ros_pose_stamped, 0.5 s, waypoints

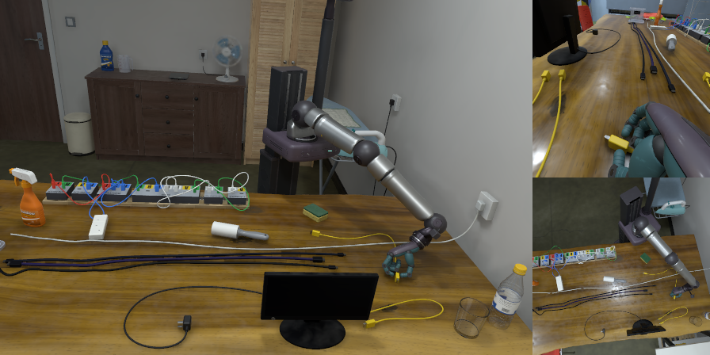R 714 -4 756, 41 -33 -85, -63 -78 0, 9, tips 17 30 106, 17 65 108, 6 43 74, -10 40 66, -21 39 60. Base. Camera 1424 -1006 1647, -77 47 -43, 49 87 7
pose: {position: {x: 0.7143, y: -0.0043, z: 0.7563}, orientation: {x: 0.907, y: -0.321, z: 0.258, w: 0.092}}
gripper: {position: 0.0095}
thumb: {thumb_x: 0.0172, thumb_y: 0.0297, thumb_z: 0.1060}
index: {index_x: 0.0175, index_y: 0.0650, index_z: 0.1077}
middle: {middle_x: 0.0064, middle_y: 0.0434, middle_z: 0.0741}
ring: {ring_x: -0.0098, ring_y: 0.0405, ring_z: 0.0665}
little: {little_x: -0.0214, little_y: 0.0391, little_z: 0.0599}
base: {forward: 0.0000, left: 0.0000, turn_left: 0.000}

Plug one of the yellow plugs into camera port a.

pose: {position: {x: 0.7146, y: -0.0037, z: 0.7502}, orientation: {x: 0.907, y: -0.320, z: 0.259, w: 0.091}}
gripper: {position: 0.0052}
thumb: {thumb_x: 0.0172, thumb_y: 0.0347, thumb_z: 0.1060}
index: {index_x: 0.0175, index_y: 0.0600, index_z: 0.1077}
middle: {middle_x: 0.0064, middle_y: 0.0434, middle_z: 0.0742}
little: {little_x: -0.0212, little_y: 0.0391, little_z: 0.0600}
base: {forward: -0.0002, left: 0.0000, turn_left: 0.000}
